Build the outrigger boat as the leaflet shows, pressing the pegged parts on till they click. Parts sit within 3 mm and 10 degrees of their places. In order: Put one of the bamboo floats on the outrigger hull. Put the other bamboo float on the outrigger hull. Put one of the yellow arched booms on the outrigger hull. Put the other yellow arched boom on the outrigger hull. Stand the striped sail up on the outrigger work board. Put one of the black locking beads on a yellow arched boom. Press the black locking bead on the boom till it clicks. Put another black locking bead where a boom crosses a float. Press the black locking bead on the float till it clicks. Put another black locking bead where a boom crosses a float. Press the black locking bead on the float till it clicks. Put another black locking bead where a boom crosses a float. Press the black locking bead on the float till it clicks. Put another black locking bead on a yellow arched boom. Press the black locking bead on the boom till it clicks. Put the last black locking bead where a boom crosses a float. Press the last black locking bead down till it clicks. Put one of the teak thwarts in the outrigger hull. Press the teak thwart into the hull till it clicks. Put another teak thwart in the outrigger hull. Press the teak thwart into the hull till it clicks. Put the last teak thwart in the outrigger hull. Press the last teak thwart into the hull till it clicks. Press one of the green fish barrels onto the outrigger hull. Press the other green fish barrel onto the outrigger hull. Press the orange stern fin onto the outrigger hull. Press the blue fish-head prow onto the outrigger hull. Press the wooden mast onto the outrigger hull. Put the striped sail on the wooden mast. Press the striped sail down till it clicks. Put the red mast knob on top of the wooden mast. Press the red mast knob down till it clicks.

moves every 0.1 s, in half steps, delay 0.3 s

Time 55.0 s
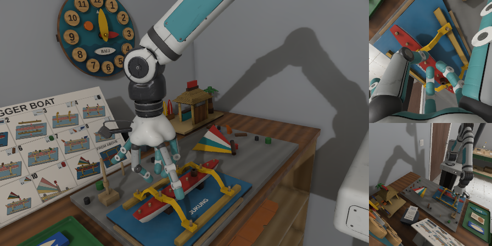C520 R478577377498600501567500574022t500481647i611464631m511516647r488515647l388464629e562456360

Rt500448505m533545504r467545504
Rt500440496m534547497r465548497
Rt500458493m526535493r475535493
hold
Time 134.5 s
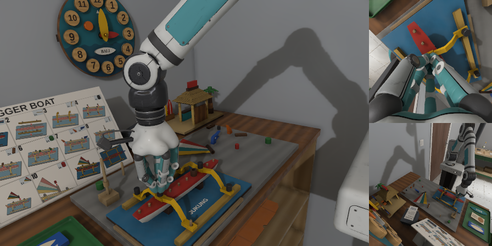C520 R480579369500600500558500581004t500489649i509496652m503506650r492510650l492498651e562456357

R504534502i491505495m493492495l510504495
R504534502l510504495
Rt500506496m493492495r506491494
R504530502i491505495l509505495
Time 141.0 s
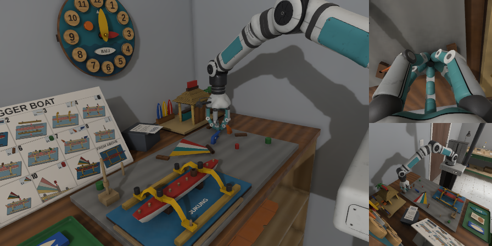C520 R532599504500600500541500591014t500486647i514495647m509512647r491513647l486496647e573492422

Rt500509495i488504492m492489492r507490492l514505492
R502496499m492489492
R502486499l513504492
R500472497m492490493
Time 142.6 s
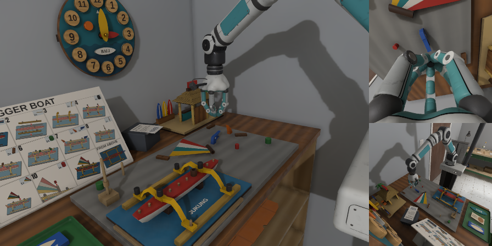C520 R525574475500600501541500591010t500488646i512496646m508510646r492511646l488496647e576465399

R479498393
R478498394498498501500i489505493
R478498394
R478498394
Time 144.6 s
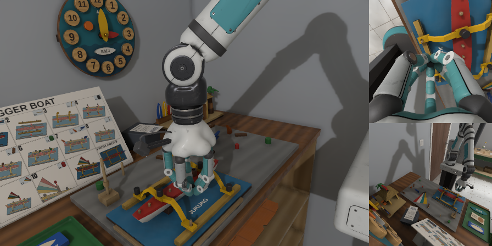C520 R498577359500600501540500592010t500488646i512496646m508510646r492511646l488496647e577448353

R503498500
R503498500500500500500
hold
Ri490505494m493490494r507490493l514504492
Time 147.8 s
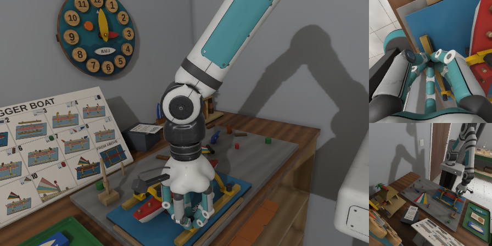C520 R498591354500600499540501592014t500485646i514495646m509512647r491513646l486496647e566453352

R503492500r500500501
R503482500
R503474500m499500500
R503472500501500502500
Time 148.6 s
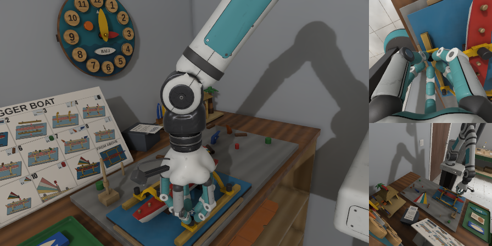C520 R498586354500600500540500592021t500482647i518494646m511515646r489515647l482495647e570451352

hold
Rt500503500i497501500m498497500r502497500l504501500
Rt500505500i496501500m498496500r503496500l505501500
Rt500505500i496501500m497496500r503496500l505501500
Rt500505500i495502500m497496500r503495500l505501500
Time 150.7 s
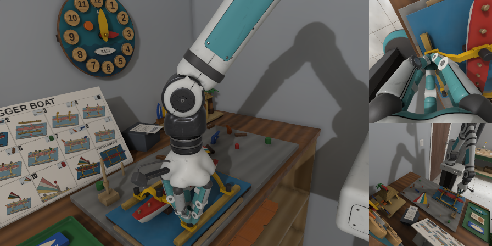C520 R497588354499600500540500592001t500491648i510496650m506507651r496506651l491497651e568452352

R506500501
R504480502
R501460504i486505493m491489493r508489494l514505493
R501454512i485505492m490488492r509488493l515505492
R500462520t500511494i484505491m489487492r509487492l516506491
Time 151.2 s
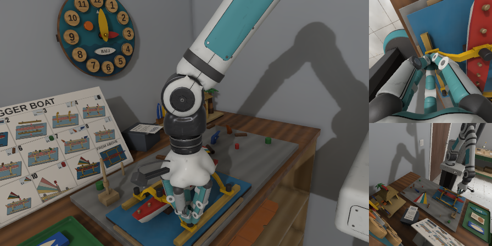C520 R498587354500600500540500592002t500491649i510497650m507507651r496506651l491497651e569452352

R497476520t500512493i483505490m489486491r510485491l518506490
Rt500513493i482506490m488485490r511484491l519506490
Rt500513492i481506489m487484489r512483489l520507489
Rt500508496i488504494m492490494r507490494l512504494
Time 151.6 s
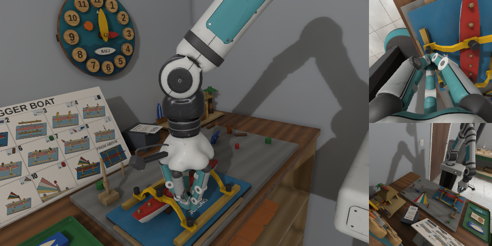C520 R497579357500600500540500592002t500492649i510497650m507507651r496507651l491497651e574449352

Rt500506496i491503495m494492495r506492496l509504495
Ri493503496m495493495r505493496l506503496
Rt500496501i503500500m501501500r498502501l495499501
Rt500470507i541488506m518524506r480525507l458488506
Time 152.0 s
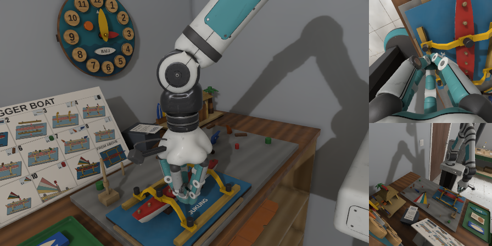C520 R497578358500600500540500592001t500492648i510497651m507507651r496506650l491496651e574449353

Rt500441505i579475495m533545504r462551504l422476495
Rt500431498i588472483m543560495r456559499l410471479
Rt500453494i568478474m532546491r463551491
Rt500473493r477532489
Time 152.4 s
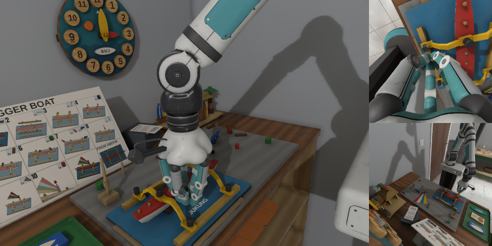C520 R497578358500600500540500592012t500484651i518494653m511512653r494508651l481494654e574449353

Rt500486495m508512494r488518491
Ri507497493
Ri504498496r499502498l496499496
R501496502500498500500t500504500m499500500r499502498l495498495
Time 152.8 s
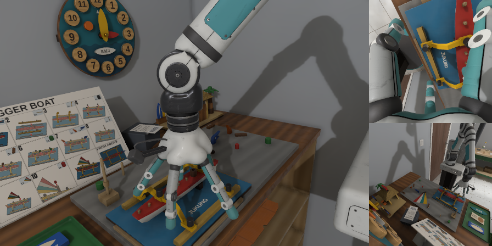C520 R497579358500600500540500592148t500417650i605466636m550568649r453563653l395466637e574449353

R500482513500488500500t500509500m496497500r502498499
R495466526500474500500t500512500m494494500r504495499
R491466547500456500500t500511500m494492500r505493499
R485474566500444500500t500508500m494491500r506493499l497499497
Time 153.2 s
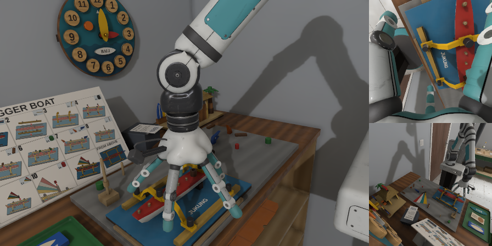C520 R497578358500600500539500592158t500410647i613463629m554572647r448571648l391465633e574449353

R484484572500438500500t500506500m494491500r506492499
R483490570500436500500t500504499m494492499r506492499
R485494566501436502500t500505500m494492500r506491500
R487498562501436502500t500506500m494491500r506491500
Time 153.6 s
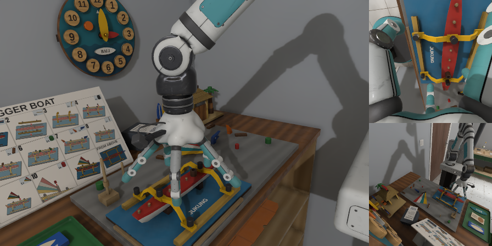C520 R494572368500600500510500600139t500424647i613463629m546564647r454563647l390464632e576449356

R487498560503436500500t500507500m493491500r507491500
R486498558502436499500t500507500m493491500r507491500
R488498557500436500500t500508500m493491500r507490500
R489500556500436500500t500508500m493491500r507490500
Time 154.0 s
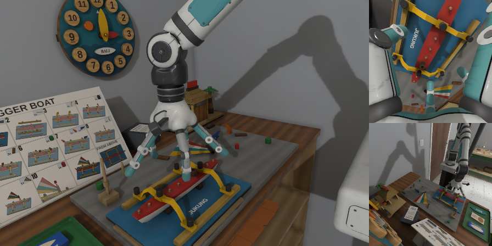C520 R490571382500600499462500593119t500430647i613463629m539554647r461553647l390464632e572451361

R488498554501436502500t500508500m493490500r507490500
R488498554501436502500t500508500m493490500r507490500
R488498554501436502500t500509500m493490500r507490500
R488498554500436500500t500510500m493490500r507490500
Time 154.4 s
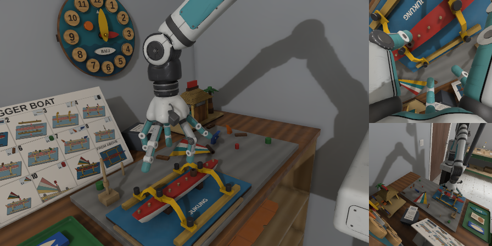C520 R487571395500600499423501564094t500440647i613463629m531543647r469542647l390464632e568454366

R488498554500436500500t500510500m493490500r507490500
R488498554501436502500t500511500m493490500r507490500
R489498556503436500500t500511500m493490500r507491500
R489498558502434499500t500511500m496495500r503496500
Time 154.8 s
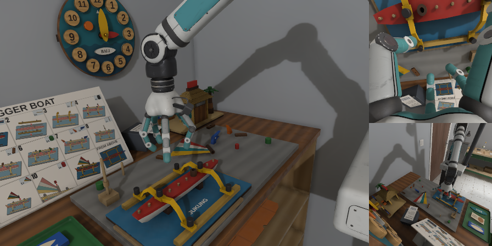C520 R484571407500600499402500520069t500450647i613463629m523532647r477531647l390464632e564457371

R487500560500434500500t500511500m497496500r503496500
R486502561501436502500t500511500
R485504564501436502500t500503499i499500501m497496499r503497499
R485510566500436500500t500512494i496501504m492489494r508490494l500500499
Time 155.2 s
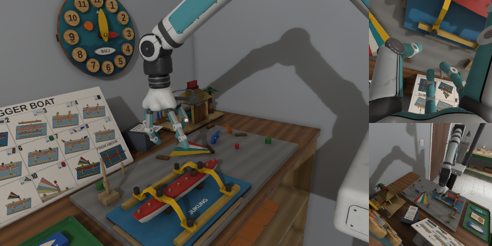C520 R481571419500600500404500471043t500464647i613463629m515521647r485521647l390464632e561461377

R485524566500438500500t500502500i500500501m500500499r500500499l498499498
R485538564501442502500t500503499m499499499r501498499
R491544544501454502500t500507497i499501501m497495497r503495497l499500499
R498542521501470502500t500517490i495502504m491488492r509488492l503501502
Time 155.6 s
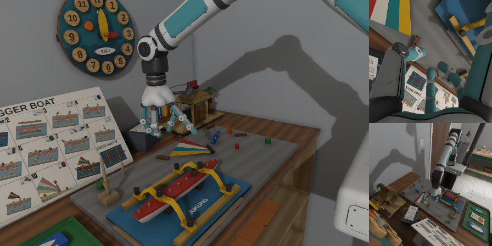C520 R477573434500600500429500429029t500473645i612463630m512517646r488517646l390464632e556468384

R502538506501486502500t500513493i493503506m493490494r507490494l506502505
R503536500t500490506i503499497m506508505r494508505l495499496
R503534500t500487509i505498496l494498495
R503532500
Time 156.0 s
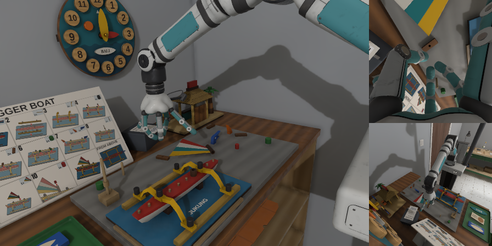C520 R474582444500600500458500409012t500484641i609465633m508511642r492511642l392465634e551477391

R503520500500500500500t500497502l496499497
Ri504499496l496499497
R502498499
Ri503499497
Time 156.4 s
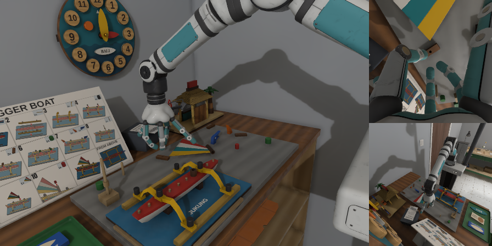C520 R474590444500600500459500409027t500477646i609465633m513517646r487517646l391464633e549480392

R503500500m500501500
R503516500
R502534499
R502540499
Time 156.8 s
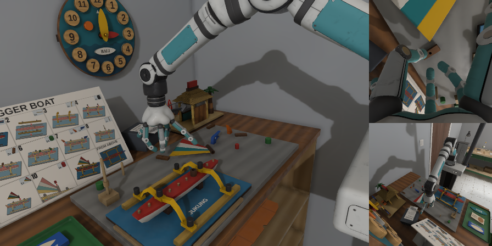C520 R474591444500600500459500409030t500476647i612464630m514518647r486518647l388464630e549481392

R503534500
R504520499
hold
hold
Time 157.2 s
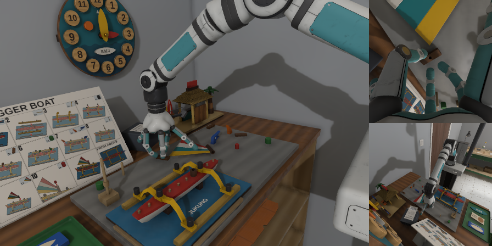C520 R474597444500600500459500409031t500476647i613463629m514519647r486518647l387464629e547484393

Rt500503500m498497500r502498500
Rt500505500m497496500r503496500
hold
Rt500505500m497495500r503496500
Rt500505500m496495500r503496500
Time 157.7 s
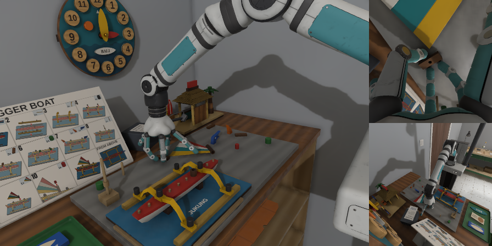C520 R474600444500600500459500409030t500477647i613463629m513519647r486518647l387464629e547485394

Rt500505500m496495499r503496500
R502502503t500505500m495494499r503496500
Rt500500499m495493498r500499499
Rt500503498i499500501m497495498r502497498l501500501
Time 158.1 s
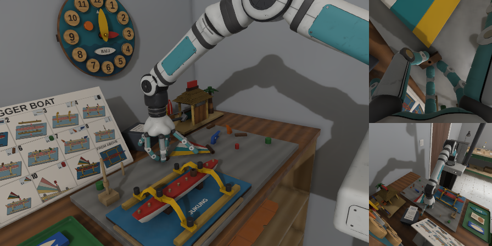C520 R474599443500600499459500409020t500483647i613463629m512517648r490514647l387464629e547485394

Rt500507496i495502505m495493495r504494496l505501504
R502498503i494502505m497495496r503495497l506502505
R502488503i494502505r503495497l506502505
R503470500501502502500t500506497i494502505m498496498r502494497l506502505
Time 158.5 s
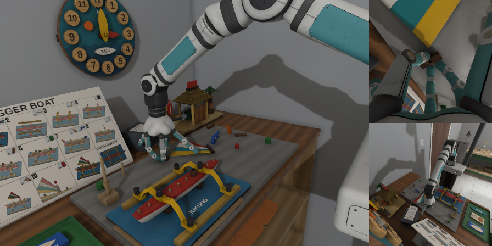C520 R474599443500600499459499409017t500484647i613463629m510514648r491513647l387464629e547485394

R502448496501504502500i494502505m499497499l506502505
R504430489500504500500i494502505r501494498l506502504
R508416477500506500500l506502504
R509416458500510500500i498500501l506502504
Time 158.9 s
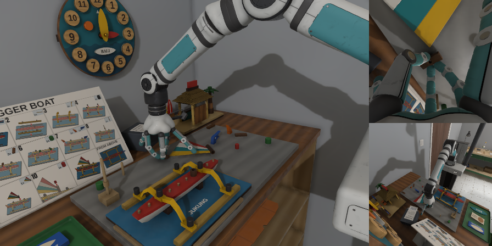C520 R474597444500600500459500409014t500485647i606466635m509513646r492513647l394465635e548483393

R513426438500510500500i501500499m499496498r501494497l506502504
R517444422499510498500
R520464410499512498500
R519482403500512500500
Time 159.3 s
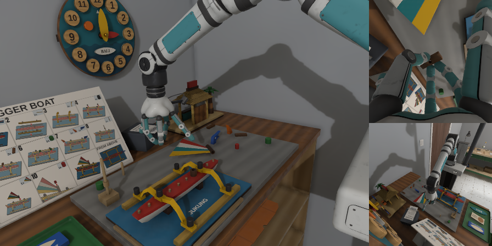C520 R475581438499600500454500411015t500485647i601467639m509513647r492512647l401468640e553473388

R518492401500512500500m500497499l502501501
R519498403497512500500
R519500403497512500500
R519500403500510500500
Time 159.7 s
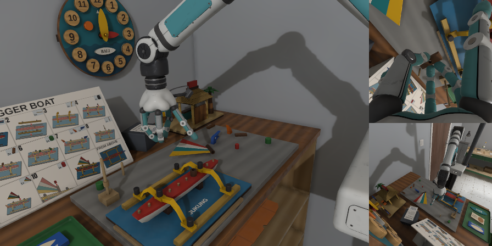C520 R478572419500600501447500415014t500485647i599468641m509513646r491512647l405469642e559462377

R520500400500510500500m501496499r500494497
R519506403498510501500
R517516410497508500500
R515524426499506498500
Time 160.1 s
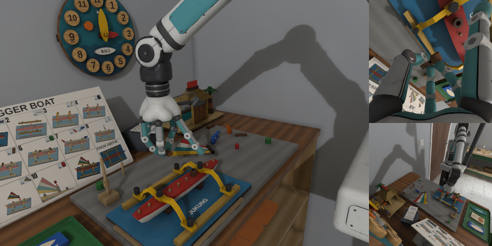C520 R482572397500600501439500420014t500485647i599468641m509513647r491512647l407470643e564456367

R511528454500504500500
R507524480
R505512494
hold
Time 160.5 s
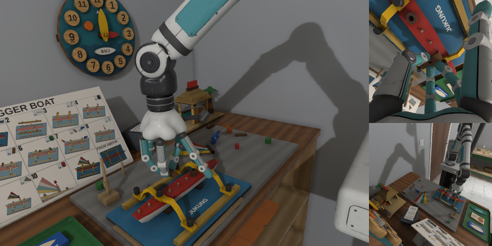C520 R485576378500600501434501425014t500485647i599468641m509513647r491512646l407470643e566454360

R503498500t500508496m502497499r500494498
hold
R502502499
R500508500502500496500
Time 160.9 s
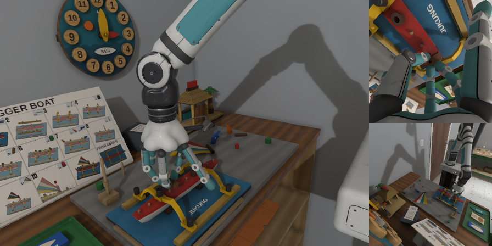C520 R486579375500600500434500425014t500485647i599468641m509513647r491512646l407470643e565454359

R499510498504498495500
R499506498506496495500
R502502499506498495500
R503502500504498495500
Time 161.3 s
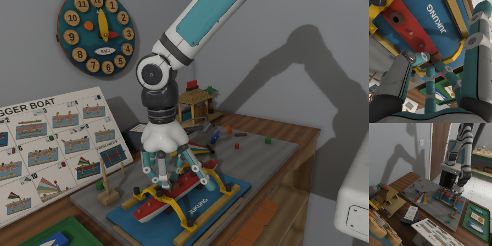C520 R486580375501600501434501425015t500485647i599468641m510513647r491512646l407470643e564455359

R503506500502498496500
R502514499
R502516499
hold
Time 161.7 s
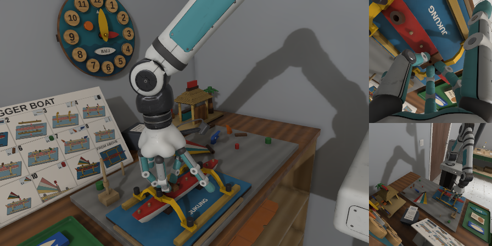C520 R485582375505600505436507424015t500485647i599468641m510513647r491512646l407470643e562456359

hold
hold
Rt500504498i502499499m500498500r500497499
Rt500501500i501500500m500499500r500499500
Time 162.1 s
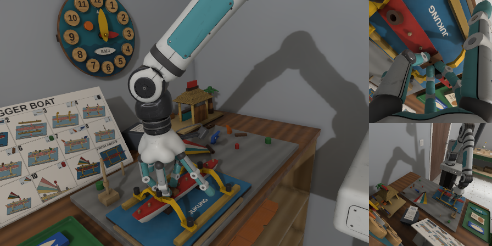C520 R485585375506600505436508424015t500485647i599468641m510513647r491512646l407470643e560458359

Rt500499500m500501500r500501500
Rm501501500r499501500
Rt500499500
Rm502501500r498501500
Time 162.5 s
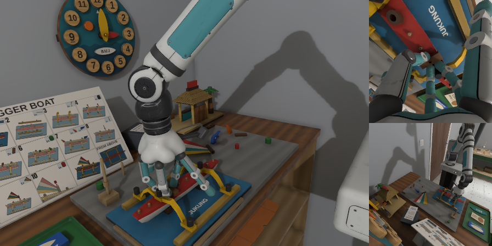C520 R485585375506600505436508424016t500484647i600468640m510513647r491512647l407470643e560458359

Rt500496500m503504500r497503500
Rt500496499m504504500r497504500
Rt500497499i501499499m503505500r497504500
Rm503504500r497504500
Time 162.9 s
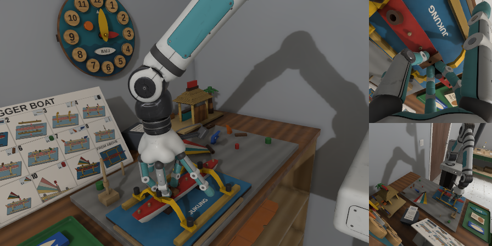C520 R485585375506600505436508424018t500483648i598469642m510514647r491513647l407470643e560458359

R503492500498500504500m502504501
R505478504493500510500t500501500
R506474505491500512500m500502501r500502501
R505484504i507498495m498498500r501500501l493498496
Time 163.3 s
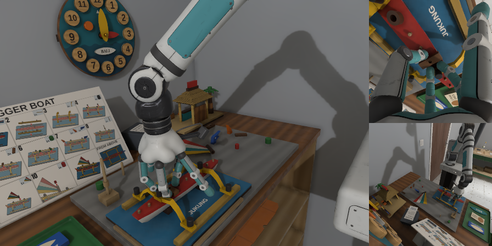C520 R485585375506600505436508424025t500479647i596469642m513516646r488515645l407470643e560458359

R503494500497500502500i508498494r501499501l487496492
Ri513496490l487496491
R503498500500500500500r501499500l489496491
Rt500503500i514495489m498498500r502497500l491497492
